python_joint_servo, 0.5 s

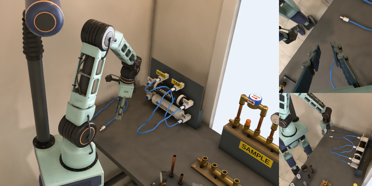R joints -27 13 11 123 7 50 -129, 285 242 183, -16 4 -99, 29 96 -1, 30. Torso joints 420. Base. Camera -206 -1016 1226, 35 75 -56, 92 -39 6
arm.servo_j([-0.474, 0.226, 0.199, 2.155, 0.115, 0.874, -2.254])
arm.gripper.move(0.030)
torso.move(0.420)
base.move(0.000, 0.000, 0.000)

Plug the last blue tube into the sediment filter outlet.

arm.servo_j([-0.652, 0.517, 0.292, 1.928, -0.070, 0.870, -2.552])
